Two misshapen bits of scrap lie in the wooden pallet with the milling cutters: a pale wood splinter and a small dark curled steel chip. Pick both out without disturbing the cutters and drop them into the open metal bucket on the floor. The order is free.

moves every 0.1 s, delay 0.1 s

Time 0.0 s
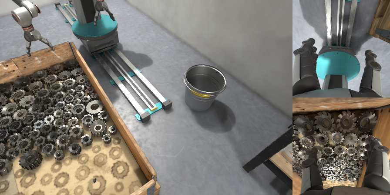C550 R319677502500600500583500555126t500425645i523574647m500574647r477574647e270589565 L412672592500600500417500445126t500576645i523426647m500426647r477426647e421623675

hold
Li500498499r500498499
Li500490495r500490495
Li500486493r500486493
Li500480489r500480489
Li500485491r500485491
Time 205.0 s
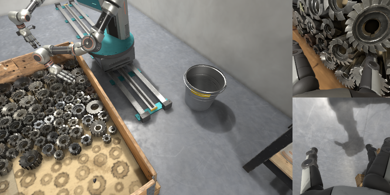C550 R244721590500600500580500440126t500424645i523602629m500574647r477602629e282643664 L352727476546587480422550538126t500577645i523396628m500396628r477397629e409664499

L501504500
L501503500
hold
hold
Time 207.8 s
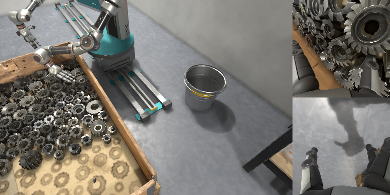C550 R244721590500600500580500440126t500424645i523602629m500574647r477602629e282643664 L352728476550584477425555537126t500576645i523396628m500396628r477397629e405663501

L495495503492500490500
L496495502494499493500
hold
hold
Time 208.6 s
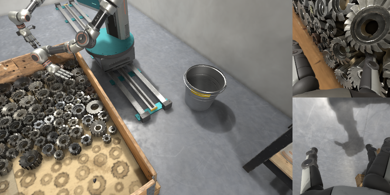C550 R244721590500600500580500440126t500424645i523602629m500574647r477602629e282643664 L350726477557577471431564532126t500576645i523396628m500396628r477397629e399660505

L503501498502499505500
L502500498501500504500
hold
hold
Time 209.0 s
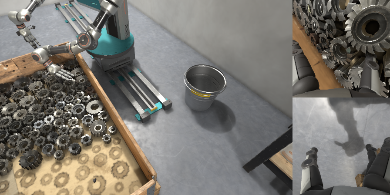C550 R244721590500600500580500440126t500424645i523602629m500574647r477602629e282643664 L351726476554580473428560534126t500576645i523396628m500396628r477397629e402662502

L500498500500499500500
L499497500499499499500
L499498499
hold
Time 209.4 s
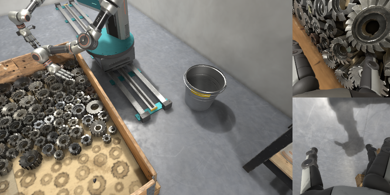C550 R244721590500600500580500440126t500424645i523602629m500574647r477602629e282643664 L351726477555579473428561534126t500576645i523396628m500396628r477397629e402661502

L500499499
hold
hold
hold
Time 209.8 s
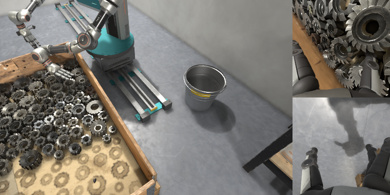C550 R244721590500600500580500440126t500424645i523602629m500574647r477602629e282643664 L351725477555579473429561534126t500576645i523396628m500396628r477397629e402661502

L499499499499499499500
L499497499
L499498499499499499500
hold
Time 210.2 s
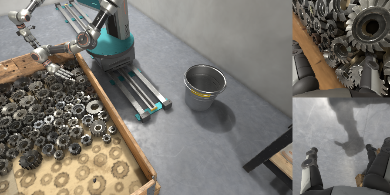C550 R244721590500600500580500440126t500424645i523602629m500574647r477602629e282643664 L351725476556578472429562534126t500576645i523396628m500396628r477397629e401661503

L500500501
hold
L500500500
L500500499500501500500
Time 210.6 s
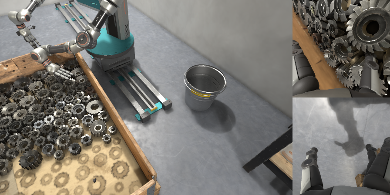C550 R244721590500600500580500440126t500424645i523602629m500574647r477602629e282643664 L351724476556578472429563533126t500575645i523396628m500396628r477397629e400660503

L499501496501508501500
L497502492503515503500
L497502491504518504500
L497503491504518504500e519502482
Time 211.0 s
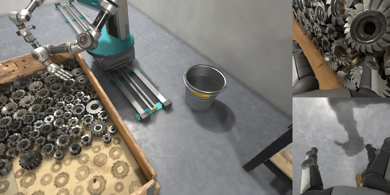C550 R244721590500600500580500440126t500424645i523602629m500574647r477602629e282643664 L350725474551580468433561542126t500575645i523396628m500396628r477397629e403661501

L497503491504518504500
L496503491504518504500
L495503492504518504500
L495502493504518504500
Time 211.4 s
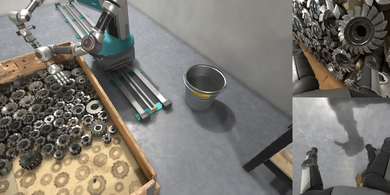C550 R244721590500600500580500440126t500424645i523602629m500574647r477602629e282643664 L347726470534585460446553565126t500575645i523396628m500396628r477397629e412662492

L495502493504518503500
L494503494504517502500e511495486
L493503494503517502500
L493502495503518502500
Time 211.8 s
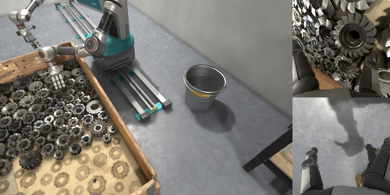C550 R244721590500600500580500440126t500424645i523602629m500574647r477602629e282643664 L345728467521588458462547579126t500575645i523396628m500396628r477397629e417661488

L493502495504518501500
L493502497504518501500
L494502497503518501500
L493501498502518501500
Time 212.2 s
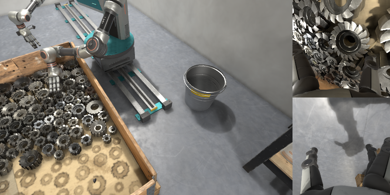C550 R244721590500600500580500440126t500424645i523602629m500574647r477602629e282643664 L341729465506591459488542590126t500575645i523396628m500396628r477397629e421659482

L493501498503518501500e507493490
L494502500503518500500e506492490
L495503500503517500500
L495502501503515500500
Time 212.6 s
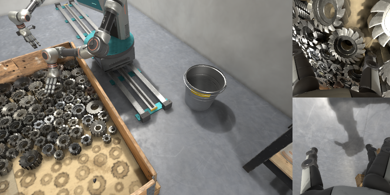C550 R244721590500600500580500440126t500424645i523602629m500574647r477602629e282643664 L338729465496592461510539592126t500575645i523396628m500396628r477397629e423657479

L496501501502511500500
L498501501501506500500
L500501501501502500500
hold
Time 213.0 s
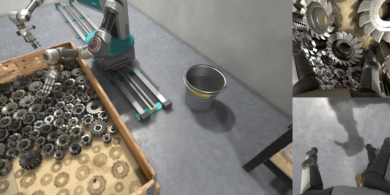C550 R244721590500600500580500440126t500424645i523602629m500574647r477602629e282643664 L337730465490593465526536590126t500575645i523396628m500396628r477397629e425656477

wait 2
Lt500504498
hold
Lt500504498
hold
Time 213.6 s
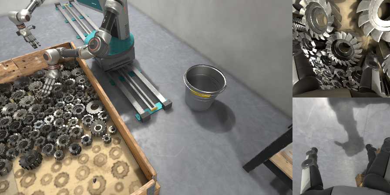C550 R244721590500600500580500440126t500424645i523602629m500574647r477602629e282643664 L337730466490593466526536590126t500578644i523396628m500396628r477397629e425656477

hold
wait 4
L501502499502500500500
L501504499504500499500
L501505499503500499500
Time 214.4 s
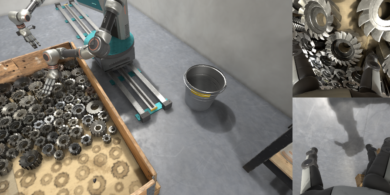C550 R244721590500600500580500440126t500424645i523602629m500574647r477602629e282643664 L337731465491594469526533591126t500579643i523396628m500396628r477397629e425656477

L501504500502500499500
L501503500
L500501499500500500500
L500500499498500501500
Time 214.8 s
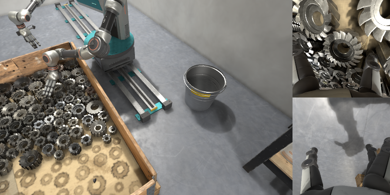C550 R244721590500600500580500440126t500424645i523602629m500574647r477602629e282643664 L337732465491595470526531591126t500579643i523396628m500396628r477397629e425656478

L499499499497500501500
L499498499497500501500
L500498499497500501500
L500499499
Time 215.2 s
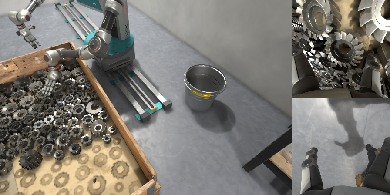C550 R244721590500600500580500440126t500424645i523602629m500574647r477602629e282643664 L337732465490593466526536590126t500579643i523396628m500396628r477397629e425656478

L500500500499500500500
Lt500501499
L500500500t500503498
Lt500505497
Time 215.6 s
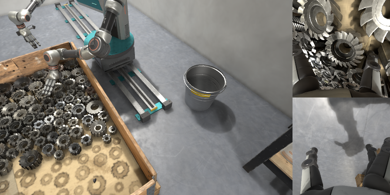C550 R244721590500600500580500440126t500424645i523602629m500574647r477602629e282643664 L337732465490593465526536589126t500580643i523396628m500396628r477397629e425656478

hold
hold
L500500499
hold
L499499498
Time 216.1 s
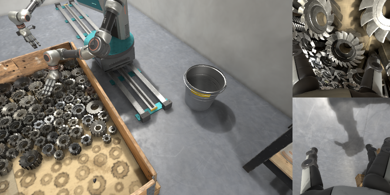C550 R244721590500600500580500440126t500424645i523602629m500574647r477602629e282643664 L337732464490593465526536589126t500584640i523396628m500396628r477397629e425656478

L499499498499500500500
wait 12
Lt500496502
hold
hold
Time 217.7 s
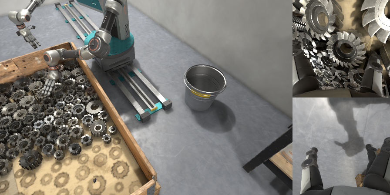C550 R244721590500600500580500440126t500424645i523602629m500574647r477602629e282643664 L337731464490593464526537589126t500583641i523396628m500396628r477397629e425656478

Lt500498502
Lt500498501
Lt500497502
hold
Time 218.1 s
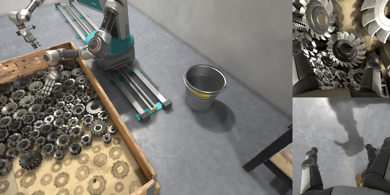C550 R244721590500600500580500440126t500424645i523602629m500574647r477602629e282643664 L337731464490593464526537589126t500581642i523396628m500396628r477397629e425656478

L500500499t500498501
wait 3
L500500500
L500500501501500500500
L500501501502500500500
L500502501503500500500
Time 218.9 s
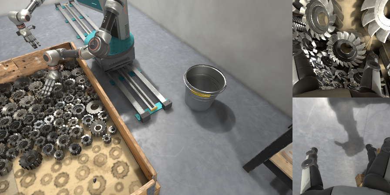C550 R244721590500600500580500440126t500424645i523602629m500574647r477602629e282643664 L337731464490593466526536590126t500579643i523396628m500396628r477397629e425656478

L500502501502500499500
L500502500501500499500
L500502500
hold
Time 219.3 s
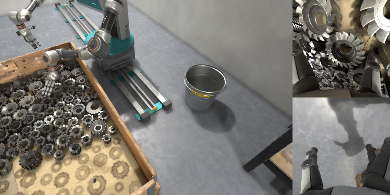C550 R244721590500600500580500440126t500424645i523602629m500574647r477602629e282643664 L337732464491594468526533591126t500579643i523396628m500396628r477397629e425656478

L500501500
hold
L500501500
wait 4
L499500500
hold
L499500499499500501500
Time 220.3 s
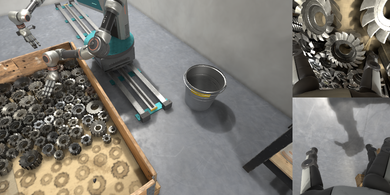C550 R244721590500600500580500440126t500424645i523602629m500574647r477602629e282643664 L336732464491594468526533591126t500579643i523396628m500396628r477397629e424656478

L499500499
L501500500499500500500
L503500499e502498497
L503500499499500500500e502498497
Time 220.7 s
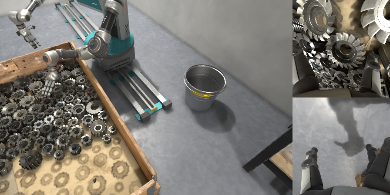C550 R244721590500600500580500440126t500424645i523602629m500574647r477602629e282643664 L337732464490594468526534590126t500579643i523396628m500396628r477397629e425656478

Le501499498
L499501500499500500500
L497500500
L497500500
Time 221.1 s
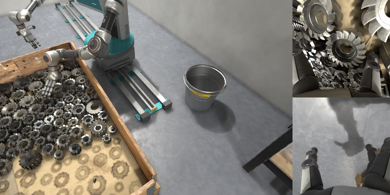C550 R244721590500600500580500440126t500424645i523602629m500574647r477602629e282643664 L337732464490594467526535590126t500579643i523396628m500396628r477397629e424655477

L498500500499500501500
L501500500
L504501499499500500500
L503501499499500500500
